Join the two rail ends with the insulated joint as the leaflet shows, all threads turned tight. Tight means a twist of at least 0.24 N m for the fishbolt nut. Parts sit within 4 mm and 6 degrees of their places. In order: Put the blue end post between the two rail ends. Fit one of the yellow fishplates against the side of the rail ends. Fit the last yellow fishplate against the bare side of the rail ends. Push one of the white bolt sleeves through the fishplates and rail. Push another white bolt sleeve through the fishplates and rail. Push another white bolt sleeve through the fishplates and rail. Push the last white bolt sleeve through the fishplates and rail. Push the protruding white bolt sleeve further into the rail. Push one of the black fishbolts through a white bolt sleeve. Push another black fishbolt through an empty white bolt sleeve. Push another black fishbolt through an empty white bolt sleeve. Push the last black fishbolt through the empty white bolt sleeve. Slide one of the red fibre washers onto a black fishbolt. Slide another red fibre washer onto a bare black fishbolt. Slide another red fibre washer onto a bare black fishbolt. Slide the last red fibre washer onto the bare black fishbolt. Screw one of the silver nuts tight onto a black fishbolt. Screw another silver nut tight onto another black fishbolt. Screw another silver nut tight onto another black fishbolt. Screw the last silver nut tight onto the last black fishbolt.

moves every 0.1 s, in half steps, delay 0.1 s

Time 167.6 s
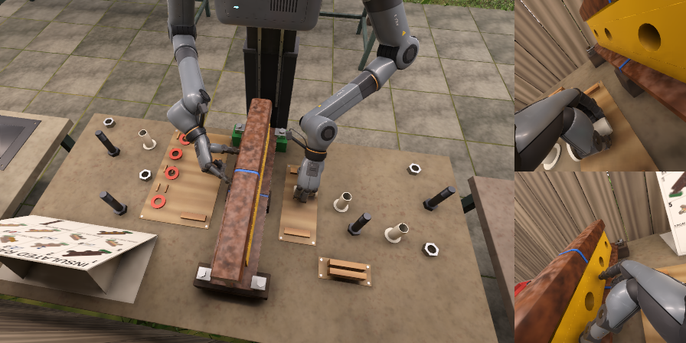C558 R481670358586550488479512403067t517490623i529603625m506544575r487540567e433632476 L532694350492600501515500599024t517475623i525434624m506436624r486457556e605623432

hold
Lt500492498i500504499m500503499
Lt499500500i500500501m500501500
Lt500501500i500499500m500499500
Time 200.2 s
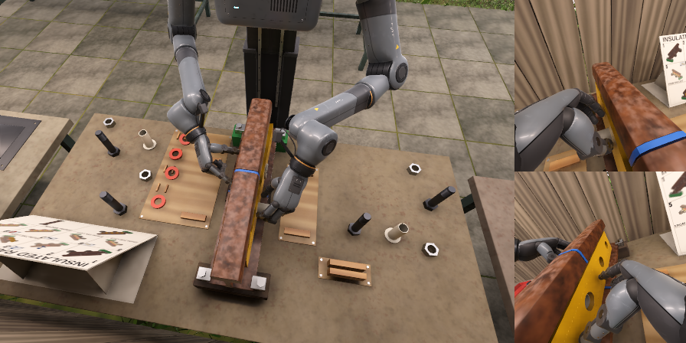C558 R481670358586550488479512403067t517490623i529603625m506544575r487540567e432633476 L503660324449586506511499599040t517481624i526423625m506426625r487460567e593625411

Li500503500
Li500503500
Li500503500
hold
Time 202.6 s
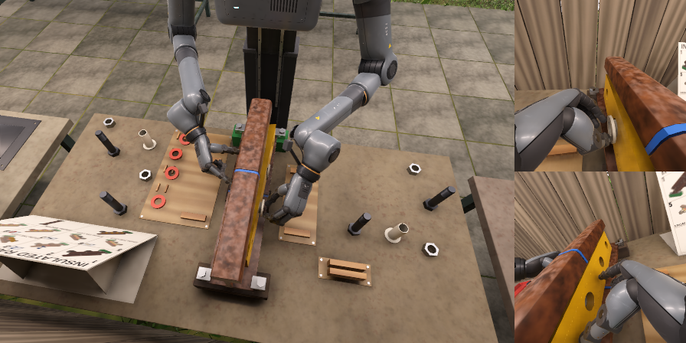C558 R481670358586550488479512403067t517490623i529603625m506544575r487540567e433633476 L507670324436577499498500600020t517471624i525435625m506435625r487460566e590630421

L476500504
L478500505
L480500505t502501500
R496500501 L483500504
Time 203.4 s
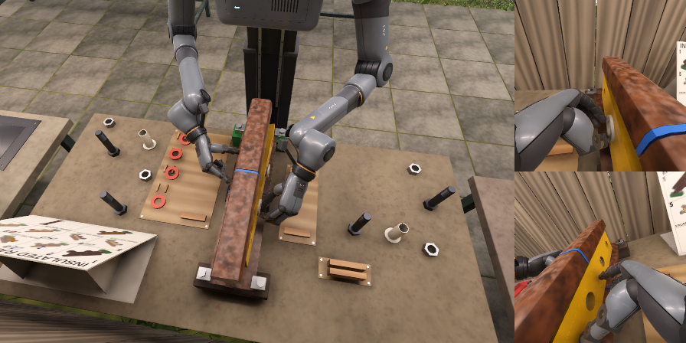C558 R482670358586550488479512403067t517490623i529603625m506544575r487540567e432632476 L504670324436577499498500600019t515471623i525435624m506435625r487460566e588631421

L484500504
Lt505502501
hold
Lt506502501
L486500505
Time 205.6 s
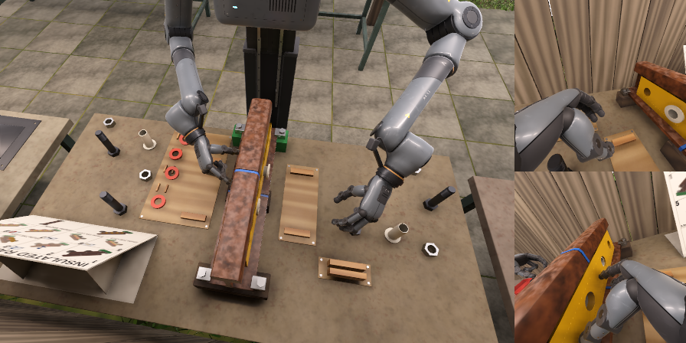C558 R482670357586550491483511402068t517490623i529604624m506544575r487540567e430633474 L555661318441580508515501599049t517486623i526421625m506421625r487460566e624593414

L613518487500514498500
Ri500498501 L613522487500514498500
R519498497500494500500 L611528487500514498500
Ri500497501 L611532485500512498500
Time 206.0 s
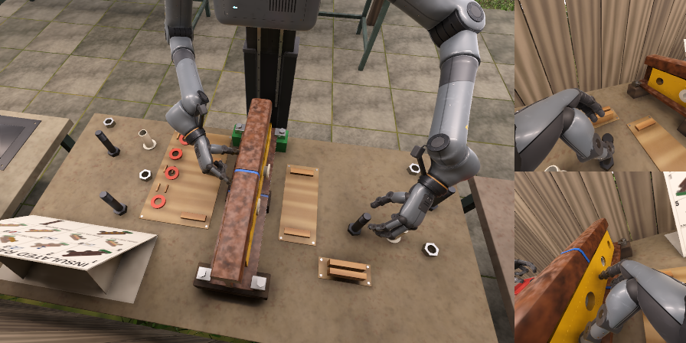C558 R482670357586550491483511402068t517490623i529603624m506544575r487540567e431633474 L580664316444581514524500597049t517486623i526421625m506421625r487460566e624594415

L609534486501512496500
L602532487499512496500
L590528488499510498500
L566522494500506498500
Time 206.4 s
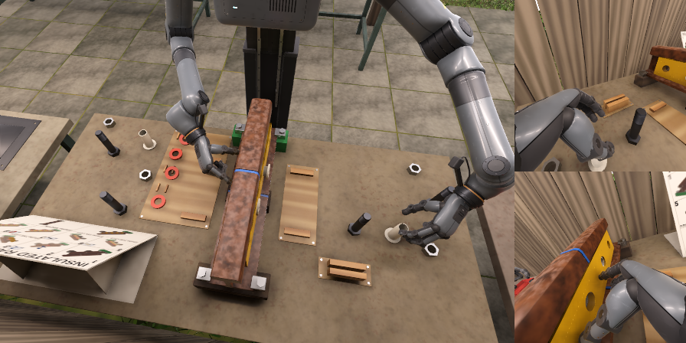C558 R482670357586550490482511402067t517490623i529603625m506544575r487540567e431633474 L602670313446582518533501594049t517486623i526421625m506421625r487460566e617599406

L542516496
R519498499
hold
hold
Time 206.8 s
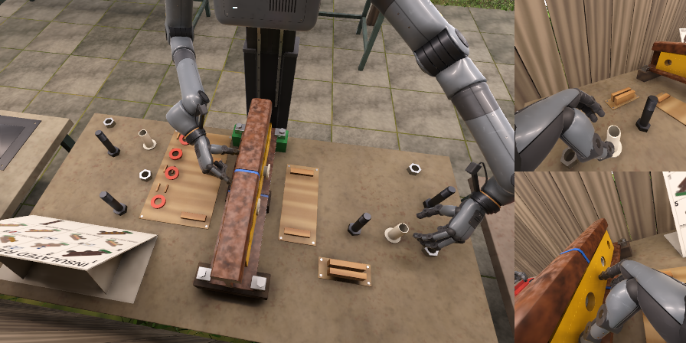C558 R482670357586550490482511402067t517490623i529602625m506544575r487540567e431633474 L611673312447583520536500593049t517486623i526421625m506421625r487460566e612599396

hold
hold
L506504500
L509504498
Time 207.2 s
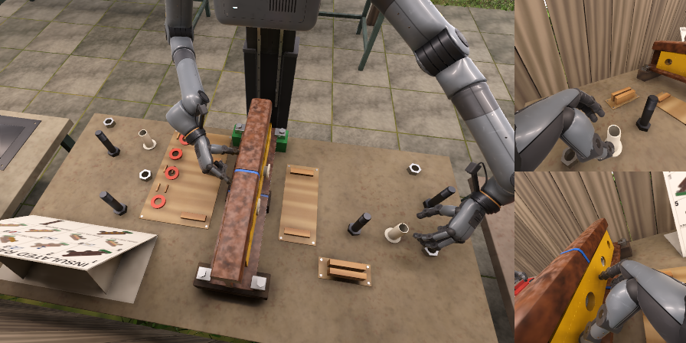C558 R482670357586550491483512402067t517490623i529603625m506544575r487540567e431633474 L611673312448583520535500594049t517486623i526421625m506421625r487460566e612599396

L507504498
hold
hold
hold
L494514499t500495500i499506500m500505500
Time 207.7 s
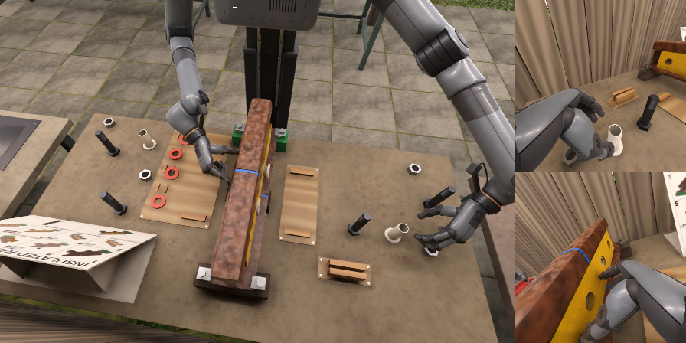C558 R482670357586550491483512402067t517490623i529603625m506544575r487540567e431633474 L612673312448583520535500594049t517486623i526421625m506421625r487460566e611599396

L484528498
L475540502i499506500m500505500
L472544505t500496500i499506500m500505500
L476542506i499506500m500505500
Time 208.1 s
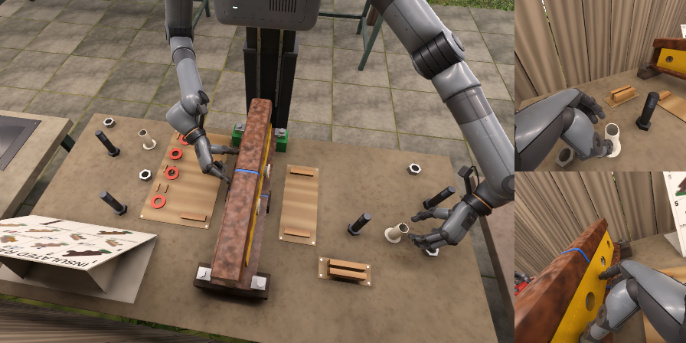C558 R482670357586550491483512402067t517490623i529603625m506544575r487540567e431633474 L608678312448583520535500594039t517482623i526427625m506425625r487460566e610601395

L484532504t500496500i499506500m500505500
L493518502t500496500i499507500m500505500
Lt500496500i499507500m500505500
Lt500499500i500504500m500505500
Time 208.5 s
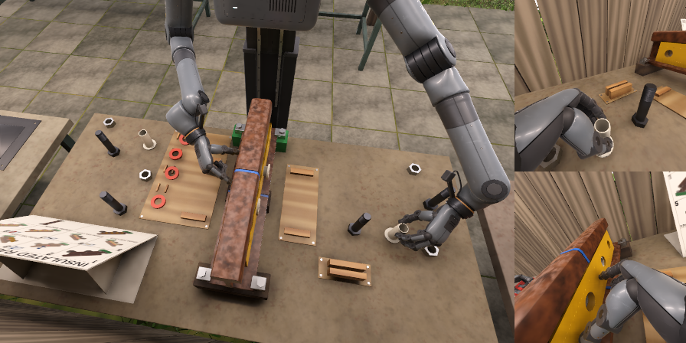C558 R482670357586550491483512402067t517490623i529603625m506544575r487540567e431633474 L604684313448583520535500594029t517478623i525434625m506431625r487460566e608604396

Lt500501500i500501499m500505500
L502504500m500505500
Ri500497501 Lt500494499i500505499m500501499
Lt501487498i499508498m500503498r500500498
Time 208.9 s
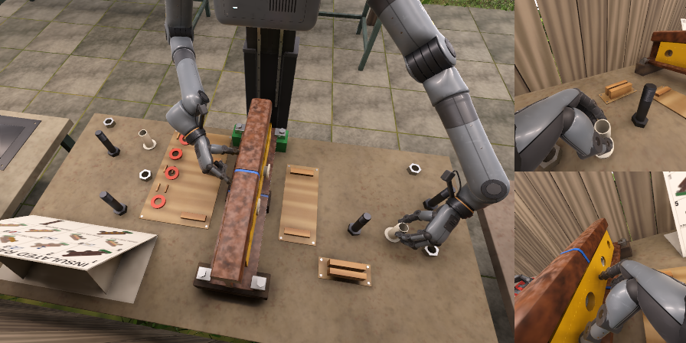C558 R482670357586550491483512402067t517490623i529603625m506544575r487540567e431633474 L603684313448583520535500594027t517480624i525436625m506436625r487460566e608605396

L504502499t501485497i499509498r500500497
L504494499m500504498e508492500
L504482499r500500497
L504470499r500500497
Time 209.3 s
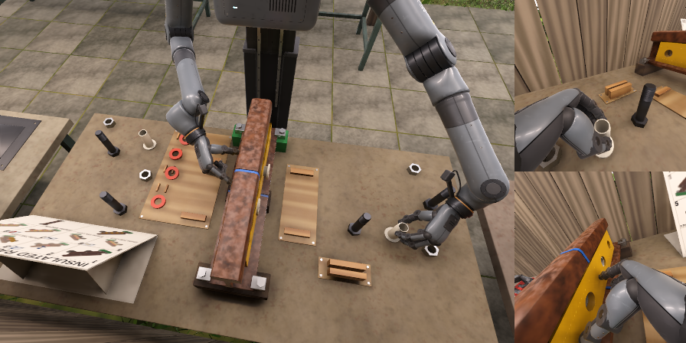C558 R482670357586550491483512402067t517490623i529603625m506544575r487540567e431633474 L603684313448583520535500594024t516477623i525437625m506436624r487460564e608604397

L502462499i499509498
L504466499t502487497m500505498r500500497
L502476499
L502490500t502486497i499510497r500499497
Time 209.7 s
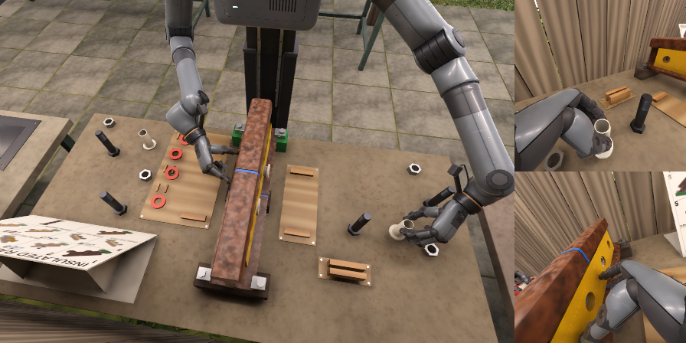C558 R482670357586550491483512402067t517490623i529603625m506544575r487540567e431632474 L604676313448583520535500594024t516477623i525437625m506436624r487460561e614601401

hold
Lr500499498
Lt502485497r500499499
L502500499r500499499
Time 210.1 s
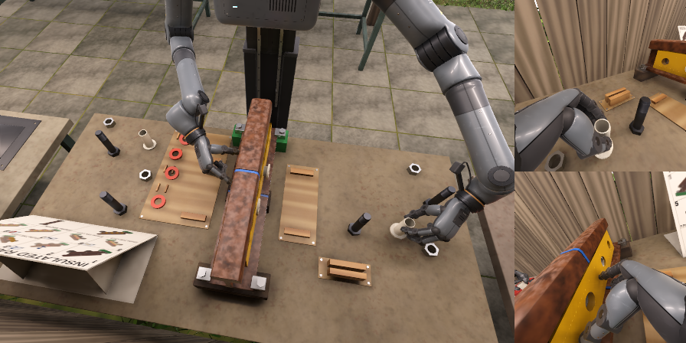C558 R482670357586550491483511402067t517490623i529603625m506544575r487540567e431632474 L603675314448583520535500594024t516477623i525437625m506436624r487459558e615601403

L495494505500500498500i499511496m500506498r500499499
L486486513499498496500r500499499
L468470527498496491500t503484496
L451456539495494486500t503483496e561442575
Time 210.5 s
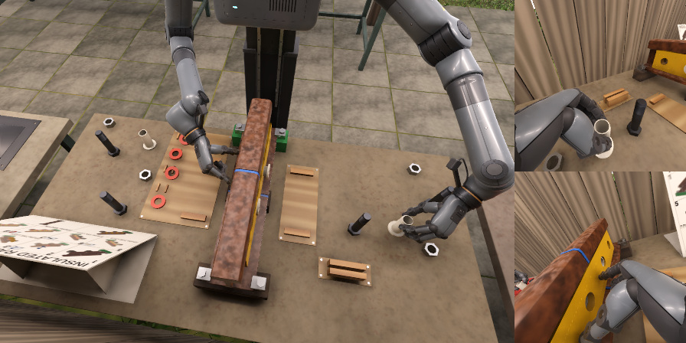C558 R482670357586550490483511402067t517490623i529602625m506544575r487540567e431632474 L599671316451585518534499594024t516477623i525438625m506437624r486457556e620598410

L433446551494494482500
L422444556496494483500
L422456554496494484500
L432474549495494486500
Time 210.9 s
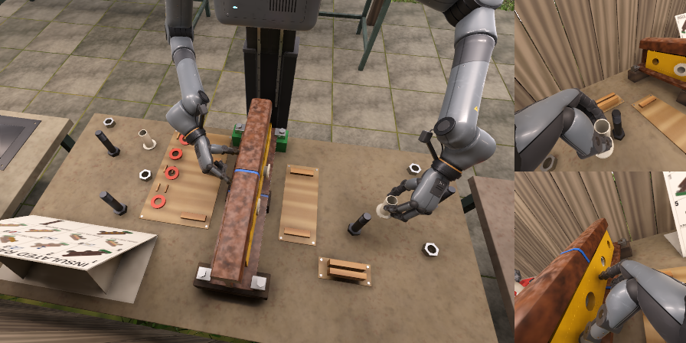C558 R482670357586550491483512402067t517490623i529603625m506544575r487540567e431633474 L585660328463592513529498596024t517477623i525438625m506437624r486457556e631577422

L437484546497494487500
L434496547497494487500e504510532
L434508547497494487500e500566549
L441518547495492486500
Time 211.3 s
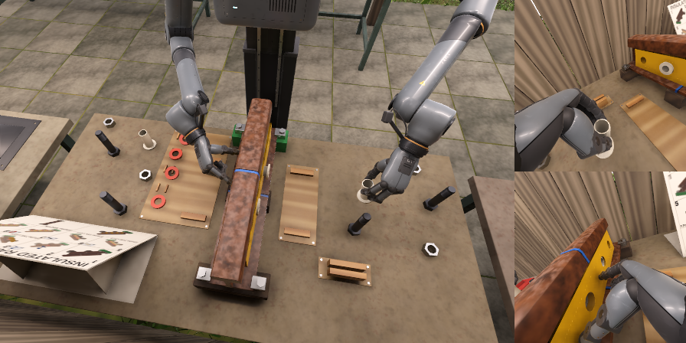C558 R482670357586550491483512402067t517490623i529602625m506544575r487540567e431633474 L572659337471595510525497597024t517477623i525438625m506437624r486457556e632572425

L436532548494492484500
L428548554492492482500
L429552552495492480500
L434550547494492482500
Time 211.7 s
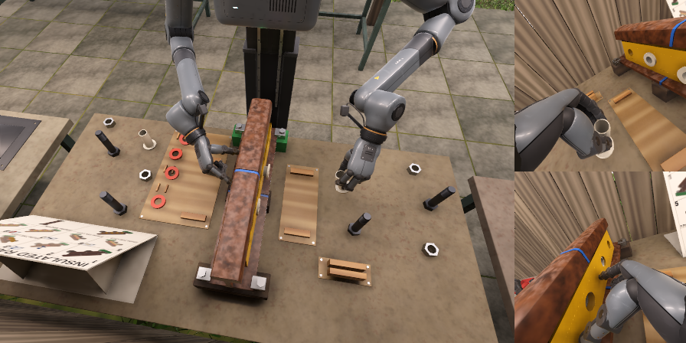C558 R482670357586550491483512402067t517490623i529603625m506544575r487540567e431633474 L558666348483598505519498598024t517477623i525438625m506437624r486457556e628594436

L450552533495494488500
Ri500496500 L468558521498498493500
L481554510
L484548504
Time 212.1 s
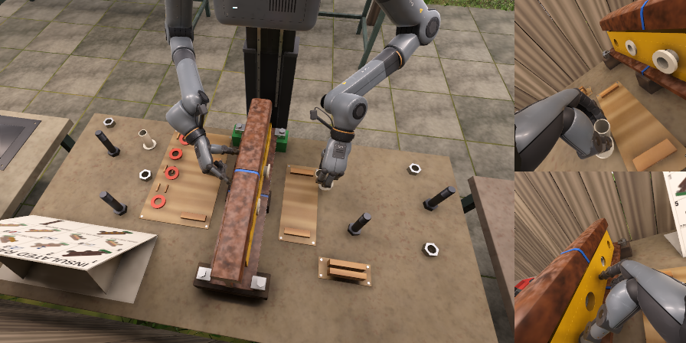C558 R482670357586550491483511402067t517490623i529603624m506544575r487540567e431633474 L547677355492600502516499599024t517477623i525438625m506437624r486457556e618611442

L479536503
Ri500496502 L470528505
Ri500495502 L469532507e474524496
L469536507m500504499e472524495
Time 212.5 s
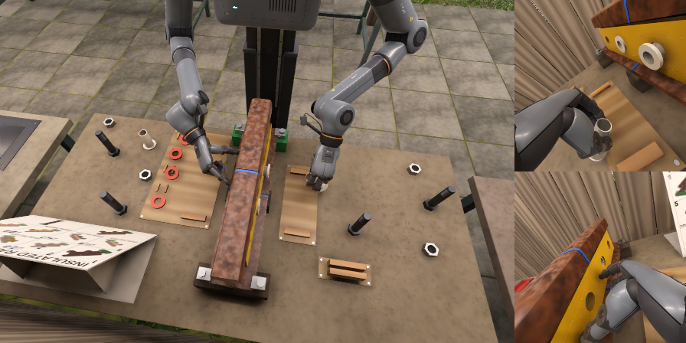C558 R482670357586550491483511402068t517490623i529604624m506544575r487540567e431633474 L541684356491600502516500599024t517477623i525438625m506436624r486457556e612617442

Ri499494502 L472538503e472524497
L477540502e473524499
L485536502e477518500
L491530502e483512502
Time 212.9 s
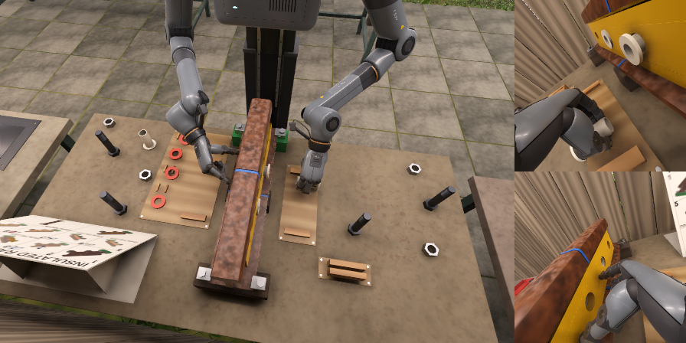C558 R482670357586550490482511402067t517490623i529603625m506544575r487540567e431633474 L534692357492600502516499599019t518474623i525440624m506437624r486457556e605623441

L498518501t501487497i499510497m500505499
Lt499494499i500504500m500505499
L504504501
Lt499493498i500504499m500503499
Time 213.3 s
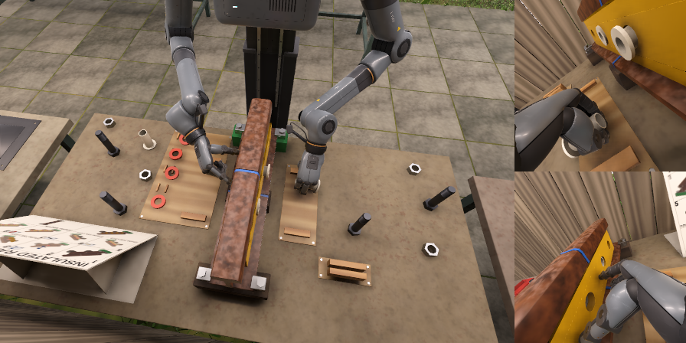C558 R482670357586550491483511402067t517490623i529603625m506544575r487540567e431632474 L533694357492600501516500599005t518465621i524446623m506443622r486457556e604624441

Lt500494499
Lt500498499i500502499m500499500
Lt501500500i500499500m500498501
Lt500501500i500498500m500497501
Lt500501500i500498500m500497501
Lt500502500i500498500m500496500
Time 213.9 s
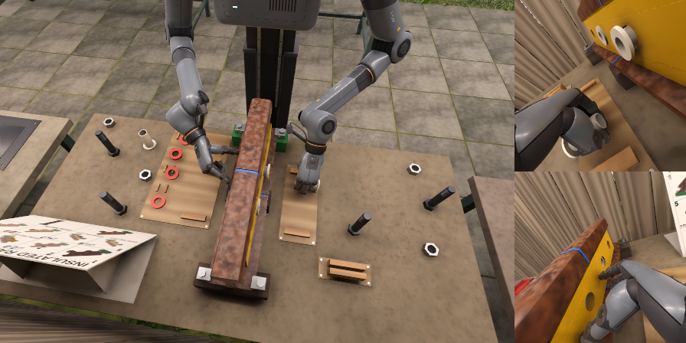C558 R482670357586550490483511402067t517490623i529603625m506544575r487540567e431633474 L533694357492600501516500599008t518468622i524444623m506442623r486457556e604624441

Lt500506500i501492500m500492500r500501502
Lt499516501i502482501m500486501
Lt499521501i502481501m500481501r500503507
Lt499519501i502480501m500483502r500503507
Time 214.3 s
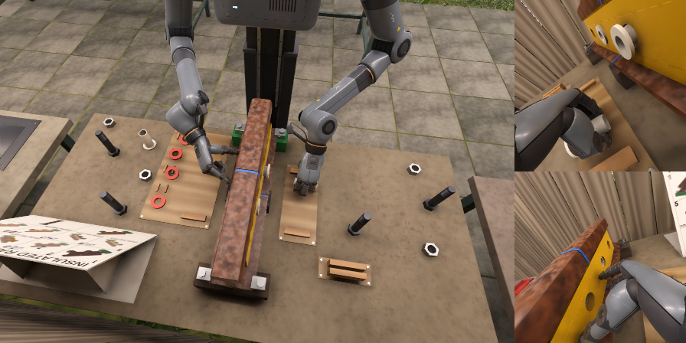C558 R482670357586550490483511402067t517490623i529603625m506544575r487540567e431633474 L533694357492600502516500599029t518477623i525432624m506432623r487458558e604624441

L504502499m500482501r500502507
Lt499504500m500486501r500500504
Ri500494501 Li500497500m500488500
Lr500499501
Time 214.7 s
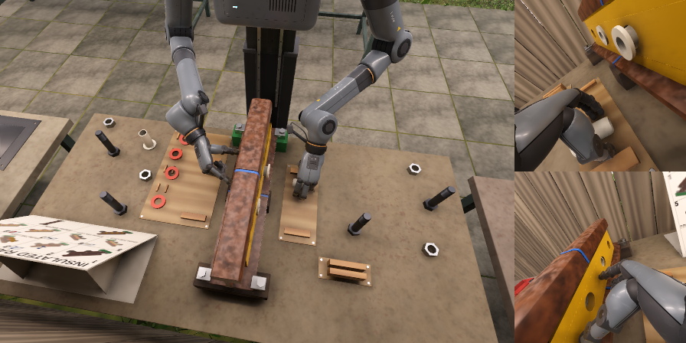C558 R482670357586550491483511402067t517490623i529603625m506544575r487540567e431633474 L533694357491600501516500599058t517489623i527417625m506414624r487460566e604624441

Lt499503500
Lm500499501r500500501
L504502501t499504501m500500501
L504490501m500502501
Ri499493502 L506472501m500503501
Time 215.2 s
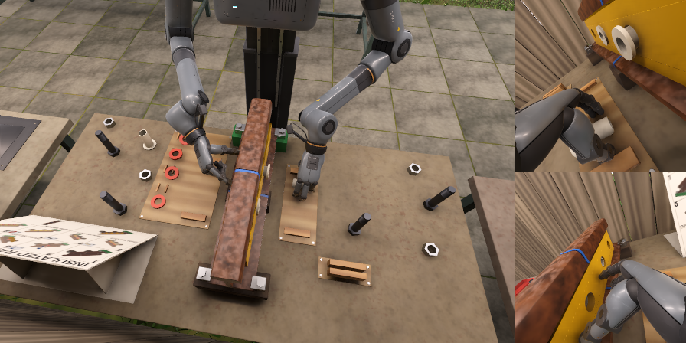C558 R482670357586550490482511402067t517490623i529603624m506544575r487540567e431633474 L533694357491600502516500599060t517489624i527416625m506410625r487460567e604624441

Ri499492502 L517450498t499504500m500505500
Ri499491502 L530438495501500504500t500501500m500504500
Ri499489502 L545444493502500509500t500499500
Ri499488503 L558460490501500511500
